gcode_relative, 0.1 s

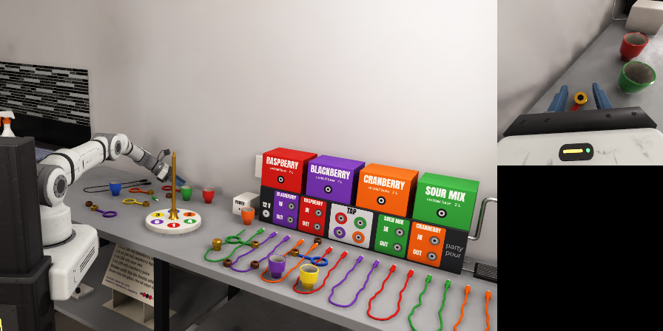R 818 -311 903, 7 -82 -56, -100 -8 0, 47. Base. Camera -1110 -522 1518, 97 -5 -26, -4 -100 5

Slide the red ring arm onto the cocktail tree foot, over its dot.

G91 G1 X0.2 Y0.1 Z-6.8 A0.0 B0.0 C0.0 S41.7
